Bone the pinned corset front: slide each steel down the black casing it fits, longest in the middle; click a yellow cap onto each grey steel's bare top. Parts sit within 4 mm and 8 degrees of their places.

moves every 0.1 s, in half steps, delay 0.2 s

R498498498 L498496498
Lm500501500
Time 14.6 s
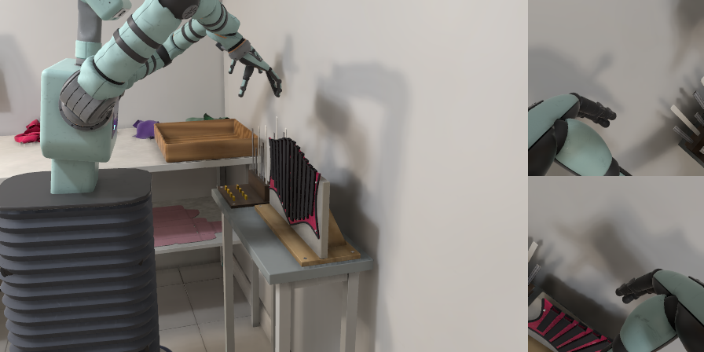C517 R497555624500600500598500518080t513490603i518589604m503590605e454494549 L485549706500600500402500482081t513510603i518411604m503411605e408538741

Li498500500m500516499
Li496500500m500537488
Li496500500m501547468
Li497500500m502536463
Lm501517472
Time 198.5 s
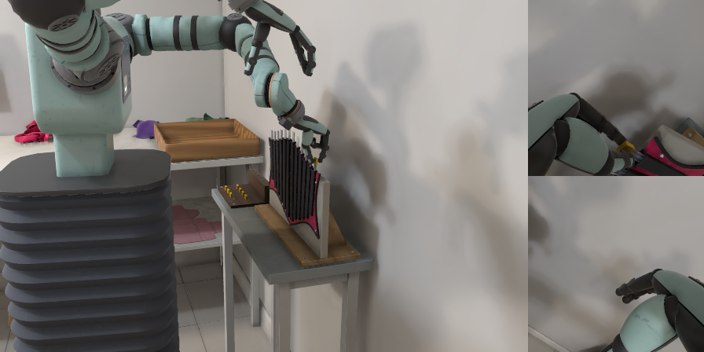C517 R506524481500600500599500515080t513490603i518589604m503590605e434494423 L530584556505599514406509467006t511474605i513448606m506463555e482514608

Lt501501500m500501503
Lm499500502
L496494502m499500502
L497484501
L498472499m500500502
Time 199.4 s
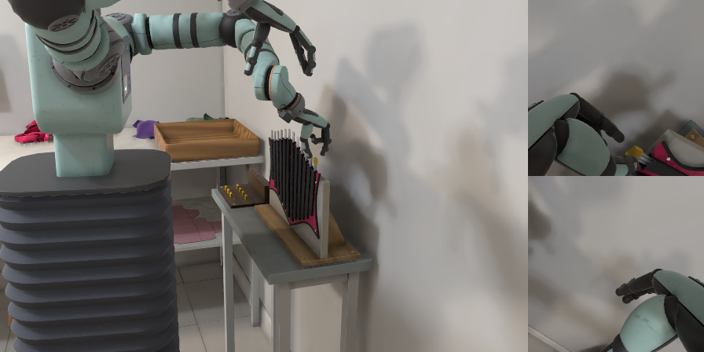C517 R506524481500600500599500515080t513490603i518589604m503590605e434494423 L530577556505599514406510467010t512477604i513444606m505464561e481509610

L464472584497500501500
L457480597497498501500
L454488602497498501500
L454492602497500501500
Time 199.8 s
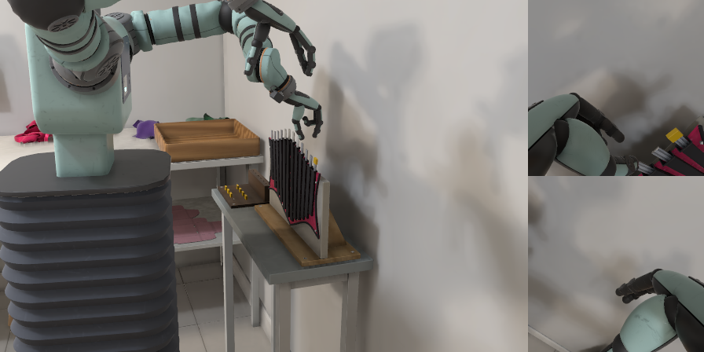C517 R506524481500600500599500515080t513490603i518589604m503590605e434494423 L524570570506599512406510467010t512477604i513444606m505464562e478501628

L455496600
L457498601499498502500
L456498603497498501500
L454500602e428496594
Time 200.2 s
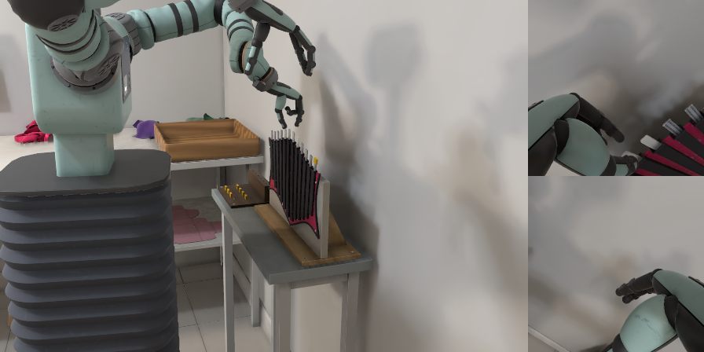C517 R506524481500600500599500515080t513490603i518589604m503590605e434494423 L514569592507599510406510467010t512477604i513444606m505463562e468499650

L454504602497500501500e420498584
L454508602
L455516600
L457524597498500499500
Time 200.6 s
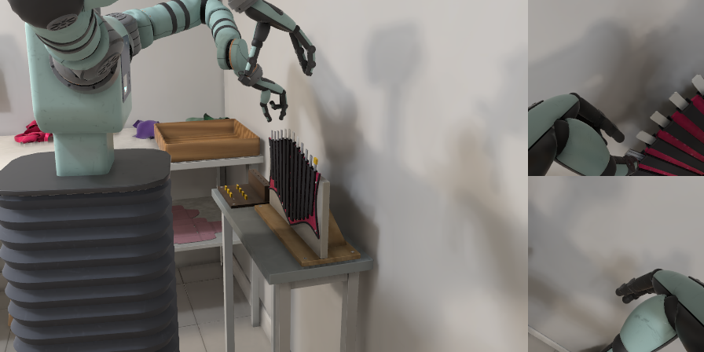C517 R506524481500600500599500515080t513490603i518589604m503590605e434494423 L505570614507599507406509467010t512477604i513444606m505463562e450499669

L460534594
L460544589497498501500
L463554581
L468564575498500499500
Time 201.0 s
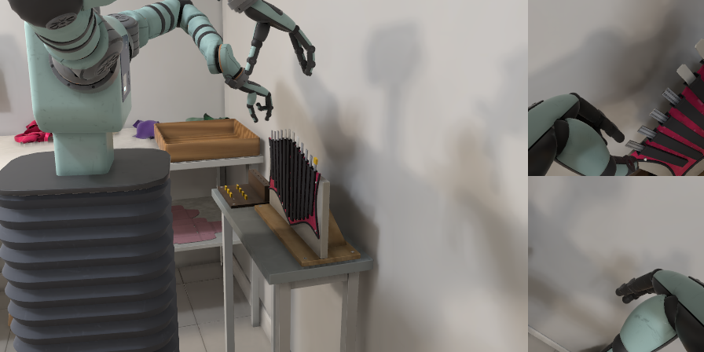C517 R506524481500600500599500515080t513490603i518589604m503590605e434494423 L496576635508600506406509467010t512477604i513444606m505463562e429503681

L472576566
L474584555498500499500e484524509
L479590544
L482596534
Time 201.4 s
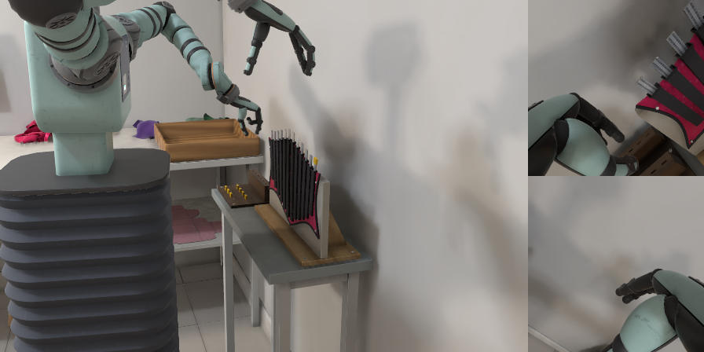C517 R506524481500600500599500515080t513490603i518589604m503590605e434494423 L489592651508600504406509466010t512477604i513444606m505463562e421508684

L487600525
L490600518498500499500
L493596510e528566490
L495584504e532562486
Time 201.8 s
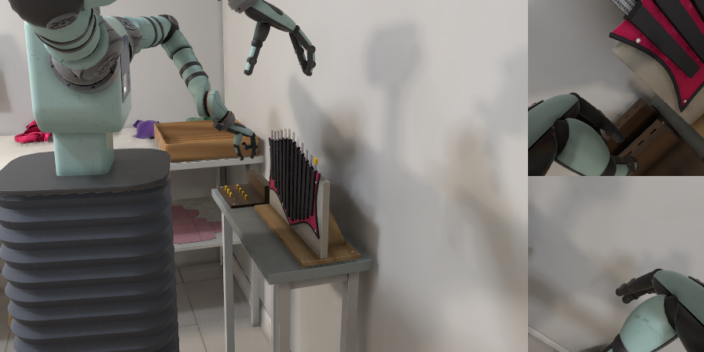C517 R506524481500600500599500515080t513490603i518589604m503590605e434494423 L486615658508600504406509467010t512477604i513444606m505463562e425521684

L498560499
L498536499
L498514499
hold
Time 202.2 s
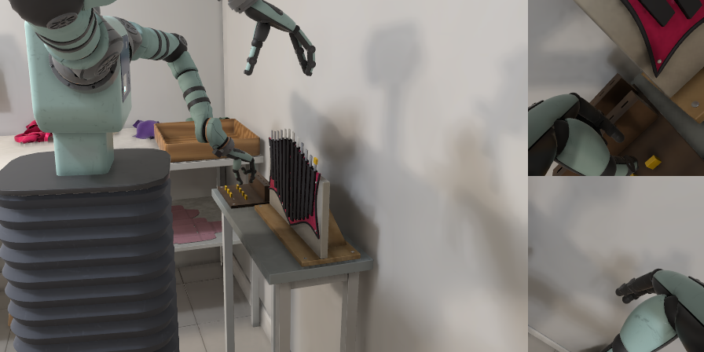C517 R506524482500600500599500515080t513490603i518589604m503590605e434494423 L485631659508600503406509467010t512477604i513444606m505463562e429530682

L500496500
hold
hold
hold
L498496499
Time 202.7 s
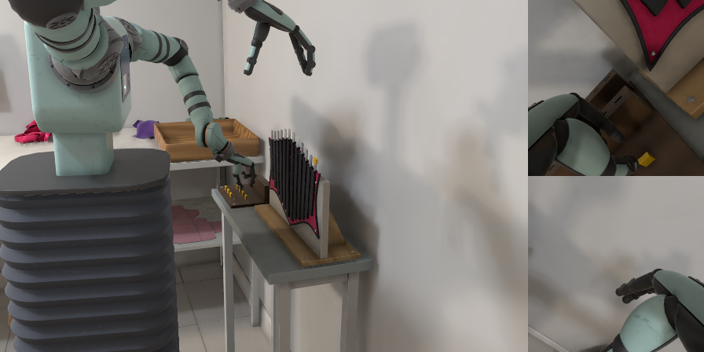C517 R506524481500600500599500515080t513490603i518589604m503590605e434494423 L486633659508600503406509466010t512477604i513444606m505463562e429532682

L499496497
hold
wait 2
L497506501
L497516501
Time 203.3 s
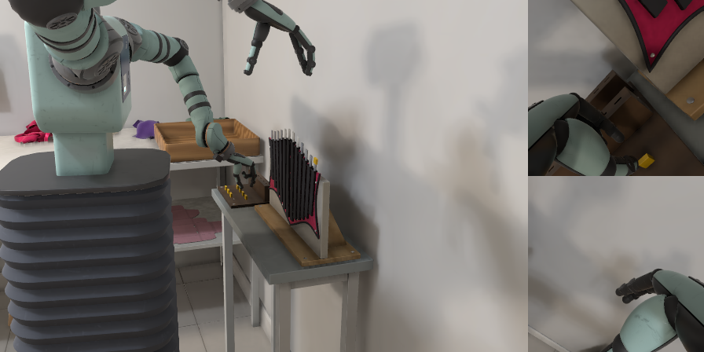C517 R506524481500600500599500515080t513490603i518589604m503590605e434494423 L486633659508600503406509466010t512477604i513444606m505463562e430532682

L497524501
L497528498
L497524501
L497518501
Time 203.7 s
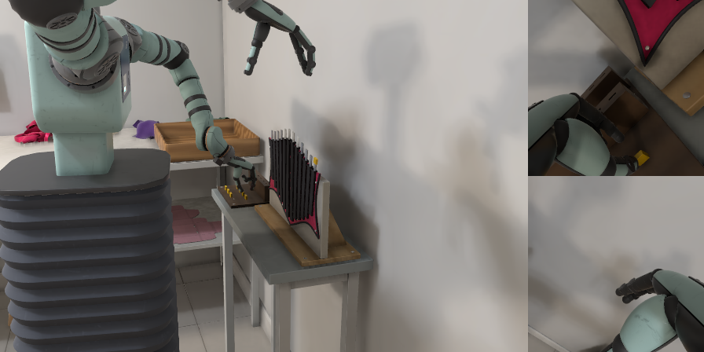C517 R506524481500600500599500515080t513490603i518589604m503590605e434494423 L486637659508600503406509466010t512477604i513444606m505463562e430536680

hold
hold
L498498499
Lt500497500i500504500
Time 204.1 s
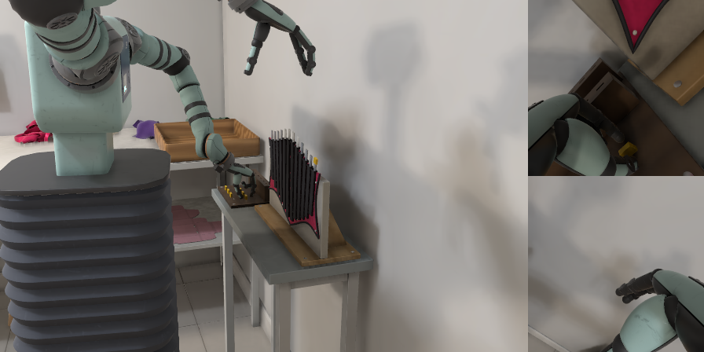C517 R506524481500600500599500515080t513490603i518589604m503590605e434494423 L485641659508600503406509466010t512477604i513444606m505463562e430538680

Lt500495500i500506500
Li500506500
Lt500495500i501507500
Lt500496500i501507500
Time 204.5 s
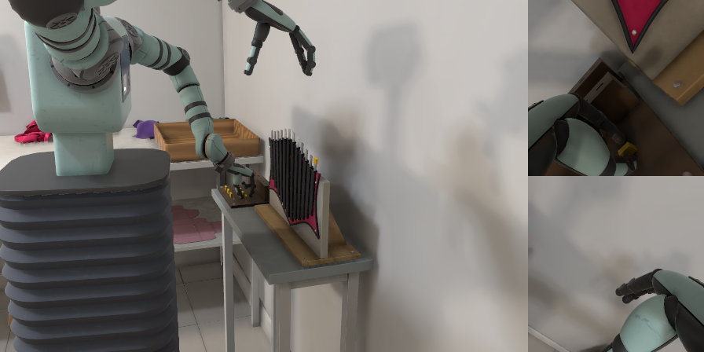C517 R506524481500600500599500515080t513490603i518589604m503590605e434494423 L486641659508600503406509466005t513474605i513448606m505463562e431539680

Lt500496500i501507499
Lt500495500
Lt500498499
Lt501494498i501507498m500500498
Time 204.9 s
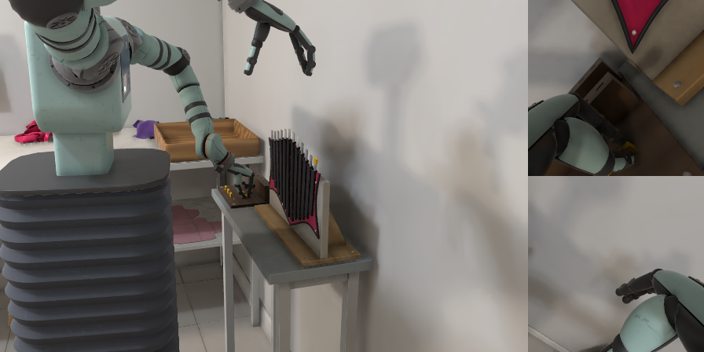C517 R506524481500600500599500515080t513490603i518589604m503590605e434494423 L486641659508600503406509466000t513470605i514455606m505463562e431539680

Lm500500497
Lt501494498
Lm500500497
L498494499
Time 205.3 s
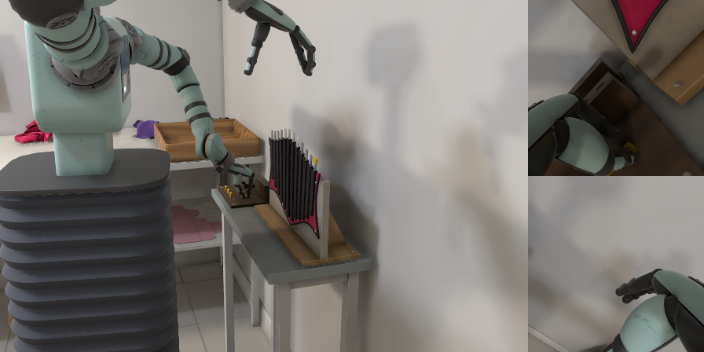C517 R506524481500600500599500515080t513490603i518589604m503590605e434494423 L486641659508600503406509466000t513470605i514456606m505463560e431539680

L498484499
L500470500m500500498
L499444502e495456511
L497422501e490438515
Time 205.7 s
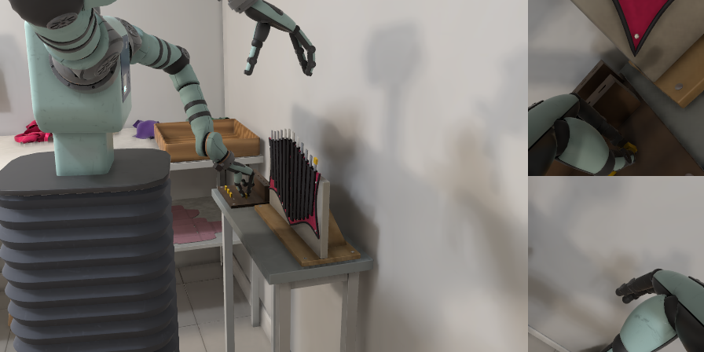C517 R506524481500600500599500515080t513490603i518589604m503590605e434494423 L486638659508600503406509466000t513470604i514456606m505463558e430536680

L499408497
L502398494
L502394489
L504396483
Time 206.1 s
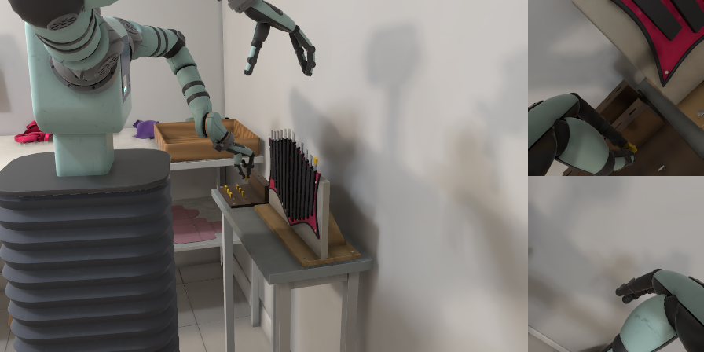C517 R506524481500600500599500515080t513490603i518589604m503590605e434494423 L486619658509600503406509466000t513470604i514456606m505463556e425522684

L510400475e484442499
L513402467
L517406458502500501500
L520412450
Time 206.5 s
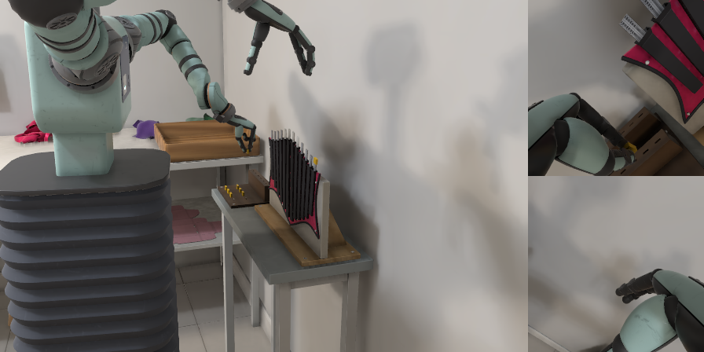C517 R506524481500600500599500515080t513490603i518589604m503590605e434493423 L488597653509600503406509466000t513470604i514456606m505463556e421509684

L525418439502500501500
L529428430
L533438423502500501500e569480475
L534448419e580480465
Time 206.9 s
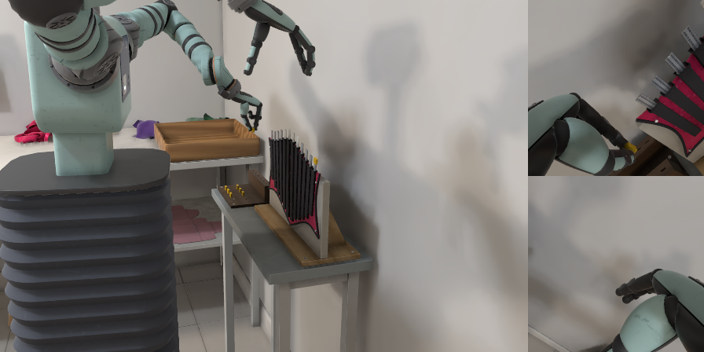C517 R506524481500600500599500515080t513490603i518589604m503590605e434493423 L493581642508600505406509466000t513470604i514456606m505463556e423504683

L536458413503500499500e590482455
L538468410504500501500
L539476408
L538482407
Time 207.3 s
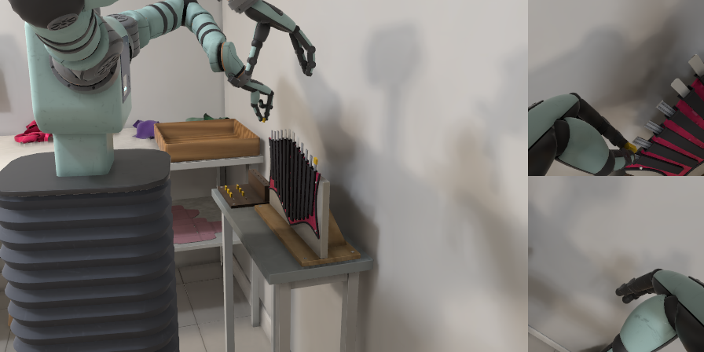C517 R506524481500600500599500515080t513490603i518589604m503590605e434494423 L501572624508600506406509466000t513470604i514456606m505463556e440500676

L538490407503500499500
L538494407
L538496407
L538498407500502500500
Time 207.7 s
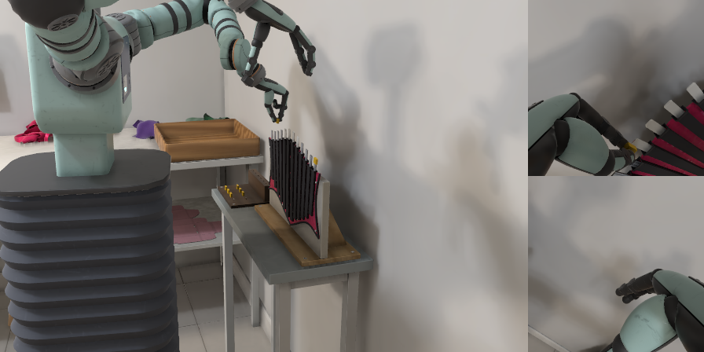C517 R506524481500600500599500515080t513490603i518589604m503590605e434494423 L511569601506599509406509466000t513470604i514456606m505463556e464499655

L539502408503502499500
L539504408503500499500
L538506410
L536512413501502498500
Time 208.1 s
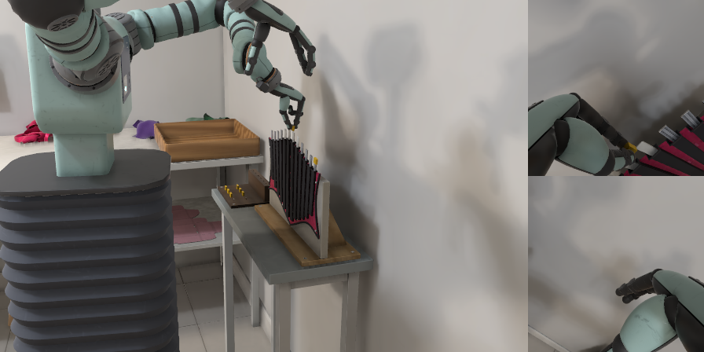C517 R506524481500600500599500514080t513490603i518589604m503590605e434494423 L519570582506599511406509467000t513470604i514456606m505463556e474500640

L529520430
L522526450
L511526476498500499500
L502522497
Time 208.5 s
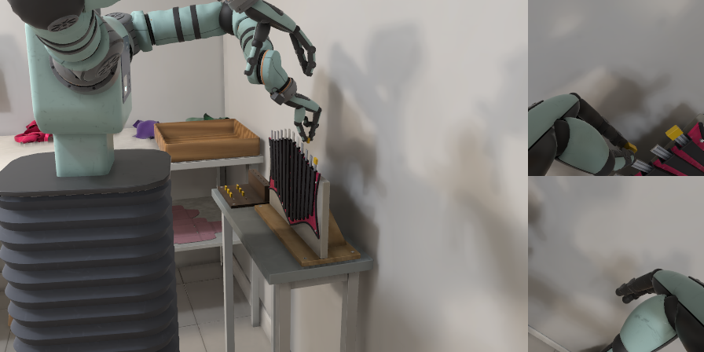C517 R506524481500600500599500515080t513490603i518589604m503590605e434494423 L527574563505599512406509467000t513470604i514456606m505463556e481506618

L499512504
hold
hold
hold
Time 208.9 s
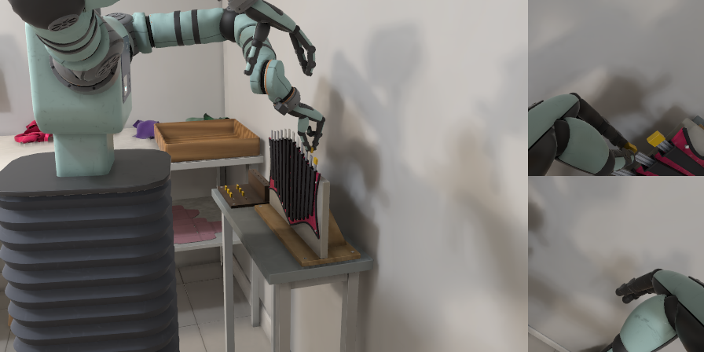C517 R506524481500600500599500515080t513490603i518589604m503590605e434494423 L528578563506599512406509467000t513470604i514456606m505463556e481509616

hold
hold
hold
L497498505
hold
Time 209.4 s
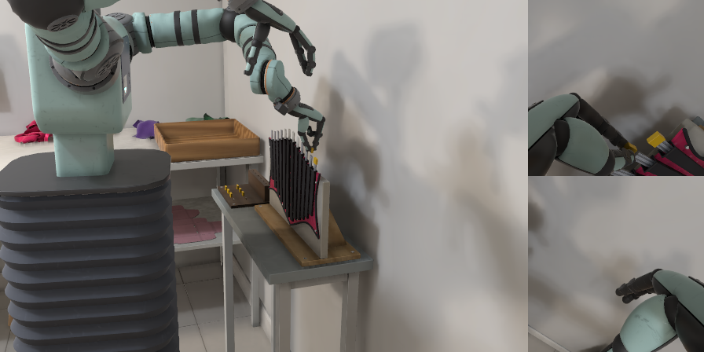C517 R506524481500600500599500515080t513490603i518589604m503590605e434494423 L528578562506599512406509467000t513470604i514456606m505463556e481509616

hold
hold
L498502503
L498508503
L498512503
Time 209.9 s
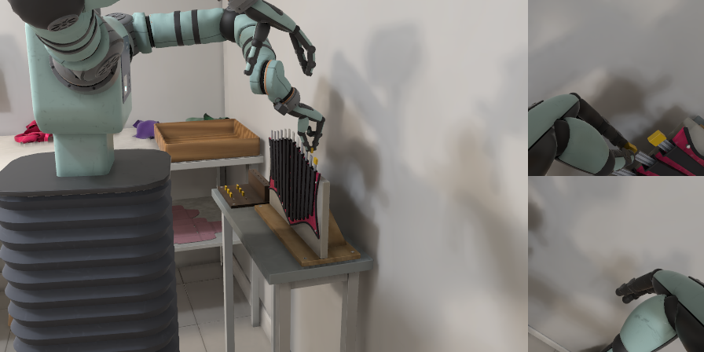C517 R506524481500600500599500515080t513490603i518589604m503590605e434494423 L528578563506599512406509467000t513470604i514456606m505463556e481509617

L498510503
L498504503
hold
hold
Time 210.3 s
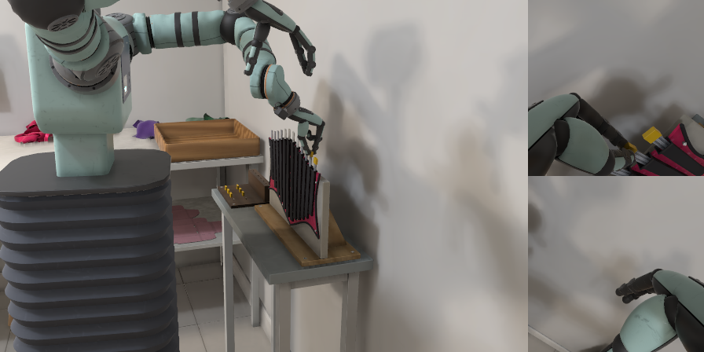C517 R506524481500600500599500515080t513490603i518589604m503590605e434494423 L528581563506599512406509467000t513470604i514456606m505463556e481511617

L497500501t501490497i501509497
L498504503t503480492i504519491
L498504503t504470485i506529483m500500499
L498504503t505467481i507532479m500499498
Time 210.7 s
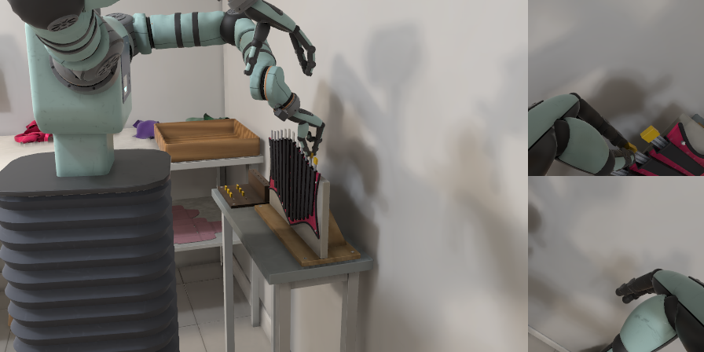C517 R506524481500600500599500515080t513490603i518589604m503590605e434494423 L528582563506599512406509467000t513469604i514456606m505463556e481511617

L498506503t505467481m500500498
L496508502m500500498
L498510503t506468482m500500498
L499512504i507532479
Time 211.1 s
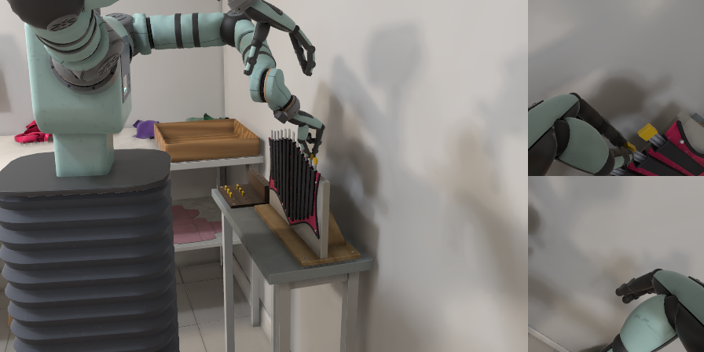C517 R506524481500600500599500515080t513490603i518589604m503590605e434494423 L528582563506599511406510467000t512467604i514457606m505463554e481512616

L499512504
L498510503
L498502503
L499492502
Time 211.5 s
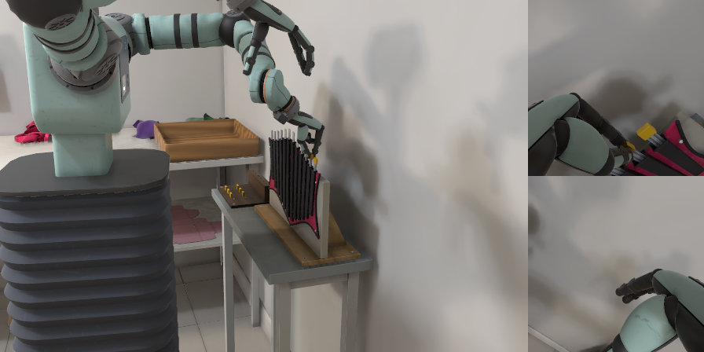C517 R506524481500600500599500515080t513490603i518589604m503590605e434494423 L528583563506599512406510467000t512467604i514457606m505463553e481513616

L499492502
hold
hold
L497490501t505474487i505526485m500499500
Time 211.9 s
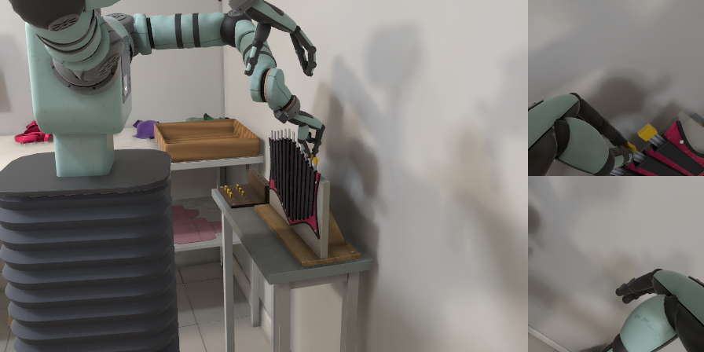C517 R506524481500600500599500515080t513490603i518589604m503590605e434494423 L528582563506599511406509467000t512468604i514457605m505463553e481512617

L499486502t504480491i504520490
L499480502t504484494i503517493
L497476501t503487495i502514494
L497476501t503489496i502512495
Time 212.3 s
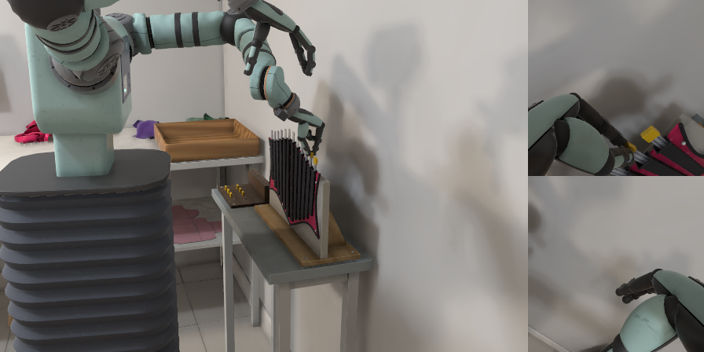C517 R506524481500600500599500515080t513490603i518589604m503590605e434494423 L528580563506599512406509467000t513468604i514456606m505462553e481510617

L498480499t502490497i500510496
L498486499t502490497i498508497
Lt502491497i501508497
Lt502492498i501507498
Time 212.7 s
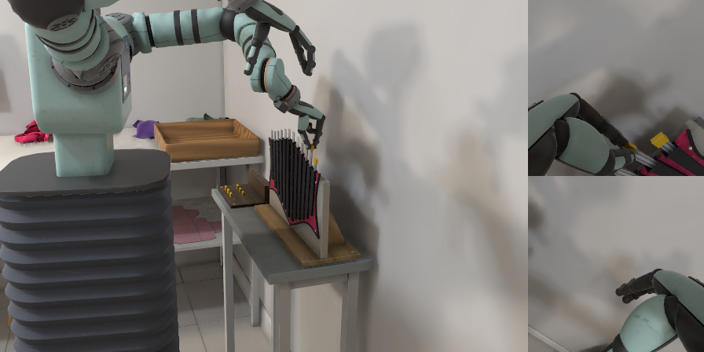C517 R506524481500600500599500515080t513490603i518589604m503590605e434494423 L528576563506599511406509467000t513469604i514456606m505462553e481508617

Lm500501501
Lt502493498
L498504503
L498512503i501506498m500500501
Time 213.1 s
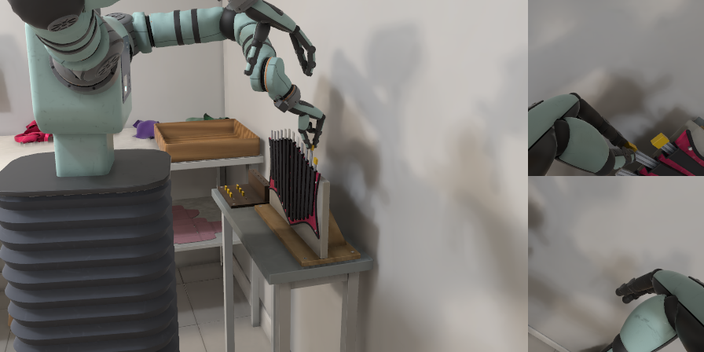C517 R506524481500600500599500515080t513490603i518589604m503590605e434494423 L528576563506599512406509467000t514469605i514456606m505463553e481508617

L499518504t501493498
L499522504m500500501
L499520504
L498514503t501494498i500503499
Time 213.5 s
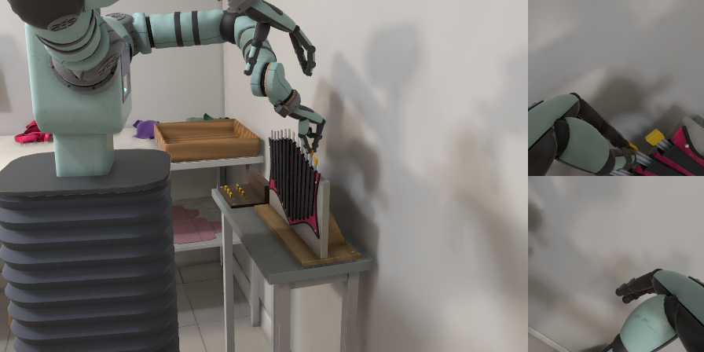C517 R506524481500600500599500515080t513490603i518589604m503590605e434494423 L528580563506599512406509467000t513470605i514457605m505463554e481511617

L498506503t501498500i500501500
Lt501500500i500499500
Lt501501500i500498501
Lt501502500i500498501
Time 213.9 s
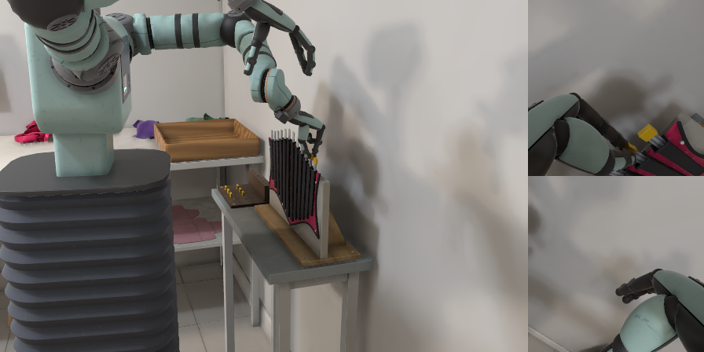C517 R506524481500600500599500515080t513490603i518589604m503590605e434494423 L528582563506599512406509467000t513471605i514456606m505463555e481512617

Lt500502500i499497501
Lt500505499i499493500m500500501
Lt500508499i499489499m500501504
Lt499505499m500500505
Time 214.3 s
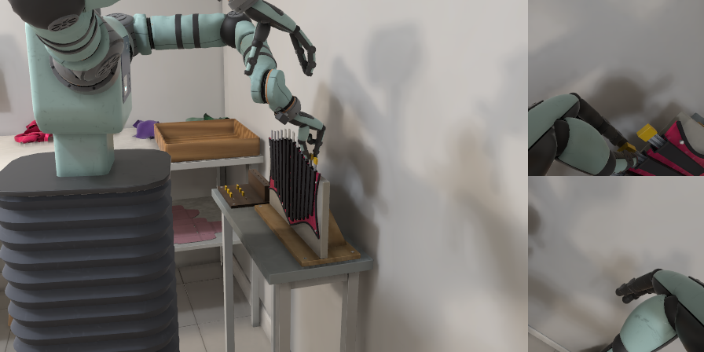C517 R506524481500600500599500515080t513490603i518589604m503590605e434494423 L529583563506599512406509467004t513474605i513454606m505463555e481513617

Lt499501500m500500504
L496494502m500500504
L497484501t500498500
L498472499
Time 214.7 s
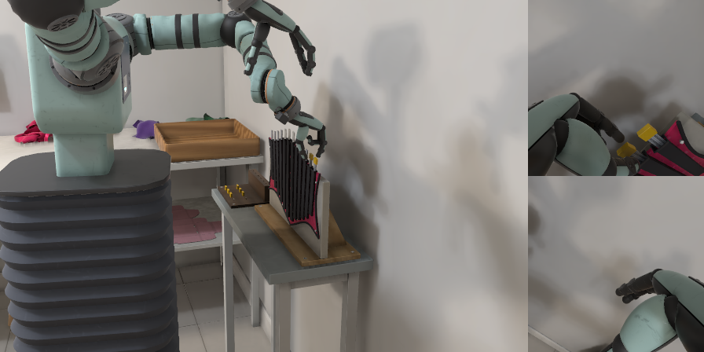C517 R506524481500600500599500515080t513490603i518589604m503590605e434494423 L528583563506599512406509467012t513478604i513444605m505463560e481512617

L496462502
L493456510
L482458529
L469464552
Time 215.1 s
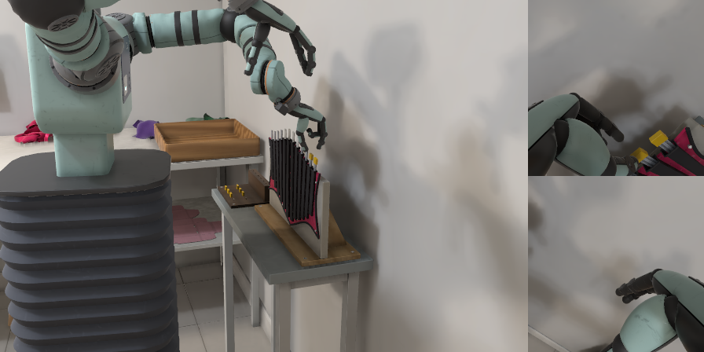C517 R506524481500600500599500515080t513490603i518589604m503590605e434494423 L528575564506599511406509467011t513477604i513444605m505463562e481508618

L460474572498500499500
L453482586
L448490593
L448494593499498502500
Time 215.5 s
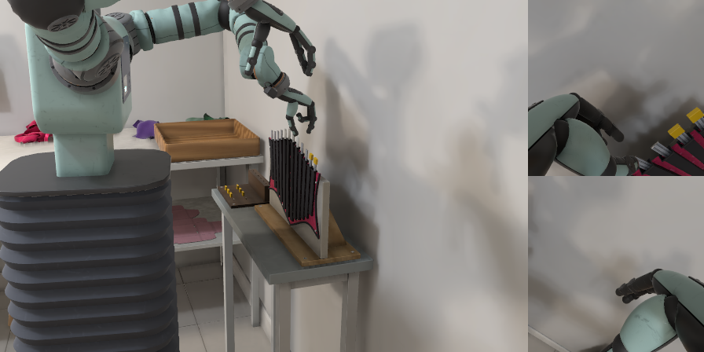C517 R506524481500600500599500515080t513490603i518589604m503590605e434494423 L520570578507599510406510467011t513477604i513444605m505463562e476501633

L448498593497498501500
L448498593
L448498593499500502500e435494587
L448500593e426494585
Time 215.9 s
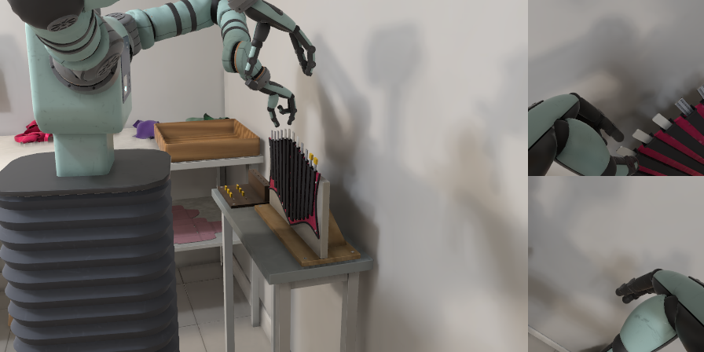C517 R506524481500600500599500515080t513490603i518589604m503590605e434494423 L509569598508599509406510467011t513477604i513444605m505463562e466499653

L450502594499500502500e417500581
L448502593e408500573
L448506593498498499500
L450512590
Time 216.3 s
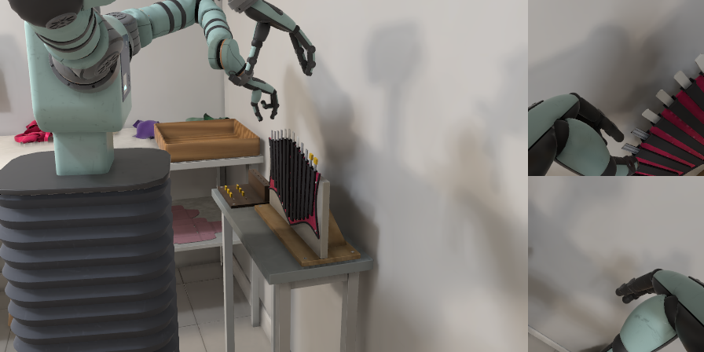C517 R506524481500600500599500515080t513490603i518589604m503590605e434494423 L498570618507599507406509467011t513477604i513444605m505463562e447498671

L451520588
L453528586497500501500
L453538582
L455546579
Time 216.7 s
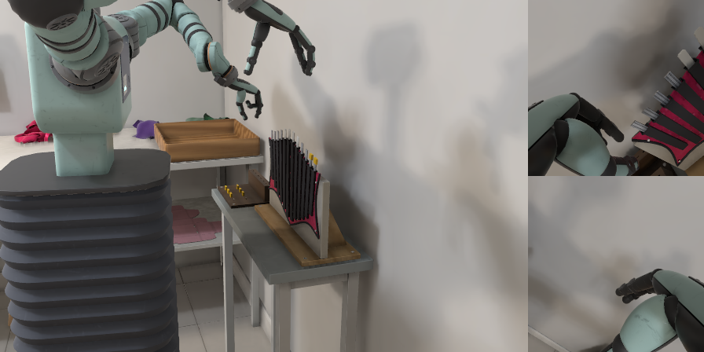C517 R506524481500600500599500515080t513490603i518589604m503590605e434494423 L488574638508600505406509466011t513477604i513444605m505463562e423500682

L460556572498500499500
L465566565
L469576556
L473582547
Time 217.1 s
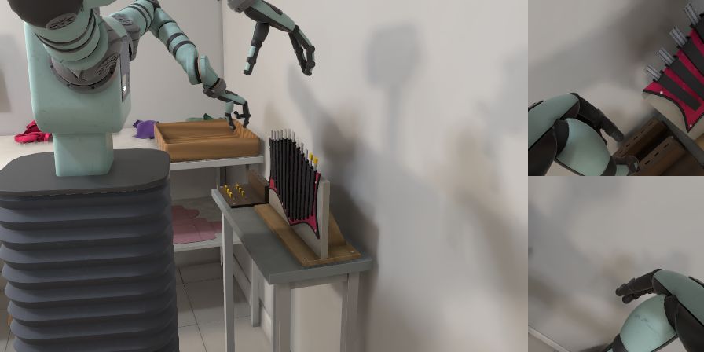C517 R506524481500600500599500515080t513490603i518589604m503590605e434494423 L480585652508600504406509467011t513477604i513444605m505463562e410502684

L478588538e527534504
L484592530498500499500e537542503
L488596521
L490596515
